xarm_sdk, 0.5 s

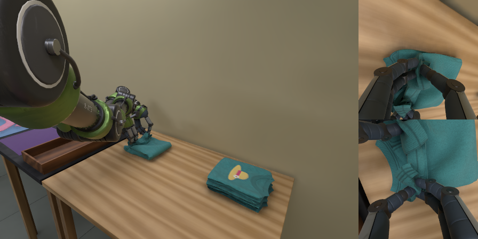R 462 389 55, 25 -8 -97, 23 -96 14, 0, tips 0 -12 144, 12 3 146, -12 1 147. L 564 436 55, 20 -27 -94, 54 -77 34, 0, tips 0 9 145, 12 -8 147, -12 -8 146. Base. Camera 117 -500 557, 53 76 -38, 83 -56 3
right.set_servo_cartesian([461.6, 389.1, 54.8, 171.9, -12.9, 15.4])
right.set_gripper_position(0)
right.move_thumb(0.0, -11.8, 143.8)
right.move_index(11.5, 2.8, 145.9)
right.move_middle(-11.5, 0.5, 146.5)
left.set_servo_cartesian([563.9, 435.7, 55.5, 160.4, -0.1, 35.3])
left.set_gripper_position(0)
left.move_thumb(0.0, 9.3, 145.2)
left.move_index(11.5, -7.8, 146.5)
left.move_middle(-11.5, -7.8, 146.4)
base.move(0.0, 0.0, 0.0)

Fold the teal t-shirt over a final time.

right.set_servo_cartesian([462.8, 386.5, 58.8, 172.0, -12.9, 15.5])
right.move_thumb(0.0, 10.5, 131.9)
right.move_index(11.5, -15.0, 135.7)
right.move_middle(-11.5, -18.8, 135.3)
left.set_servo_cartesian([565.3, 433.9, 58.3, 160.2, 0.0, 35.3])
left.move_thumb(0.0, -15.4, 130.6)
left.move_index(11.5, 12.0, 136.3)
left.move_middle(-11.5, 11.7, 136.7)
